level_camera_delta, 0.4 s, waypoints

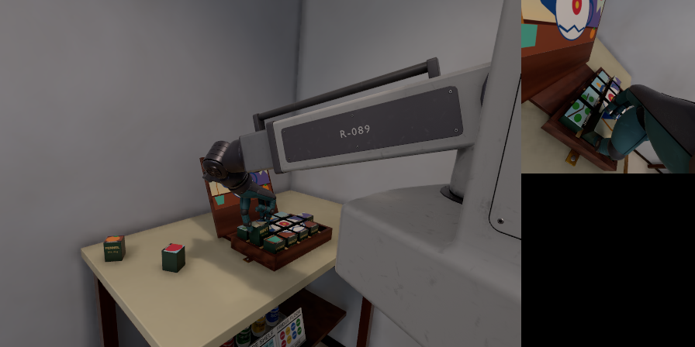R 6 309 740, 14 99 -3, 70 -8 71, 37, tips 16 17 122, 24 70 123, 6 69 123, -8 29 64, -17 31 57. Base. Camera 390, 1 22 98, 100 -4 0

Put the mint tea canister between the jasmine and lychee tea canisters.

R499507500500499501485t500511498i499494499m500493498r500500499l501500501 B500500500
